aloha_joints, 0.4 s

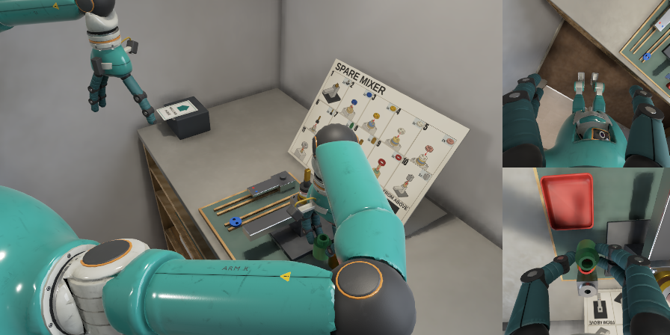R joints 103 112 -72 115 106 -86 -28, 415 -427 107, 0 0 -100, 55 83 0, 27, tips 0 -23 145, 12 21 147, -12 21 147. L joints 150 55 -84 96 -55 97 -15, 436 49 282, 0 0 -100, 0 -100 0, 126, tips 0 75 145, 12 -74 147, -12 -74 147. Torso joints 368. Base. Camera -107 -548 714, 69 37 -62, 45 -89 -3
[2.620, 0.955, -1.473, 1.678, -0.959, 1.686, -0.262, 1.00, 0.000, 0.075, 0.145, 0.012, -0.074, 0.147, -0.012, -0.074, 0.147, 1.792, 1.952, -1.262, 2.003, 1.850, -1.493, -0.494, 0.21, 0.000, -0.023, 0.145, 0.012, 0.021, 0.147, -0.012, 0.021, 0.147, 0.368, 0.000, 0.000, 0.000]

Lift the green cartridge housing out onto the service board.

[2.620, 0.954, -1.473, 1.678, -0.959, 1.687, -0.262, 1.00, 0.000, 0.075, 0.145, 0.012, -0.074, 0.147, -0.012, -0.074, 0.147, 1.722, 1.950, -1.306, 2.028, 1.805, -1.382, -0.494, 0.09, 0.000, -0.011, 0.141, 0.012, 0.013, 0.144, -0.012, 0.011, 0.144, 0.368, 0.000, 0.000, 0.000]
